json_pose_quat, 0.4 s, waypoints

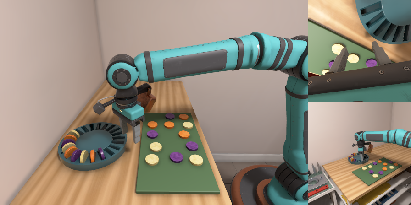R 809 35 91, -5 -4 -100, 65 -76 0, 58. Base. Camera 757 515 455, -5 -89 -45, -100 5 1
{"arm": {"position": [0.809, 0.035, 0.091], "rotation": [0.011, 0.938, 0.345, -0.029], "gripper": 0.058}, "base": [0.000, 0.000, 0.000]}

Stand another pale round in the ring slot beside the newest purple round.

{"arm": {"position": [0.746, 0.023, 0.076], "rotation": [0.109, 0.878, 0.396, -0.245]}}
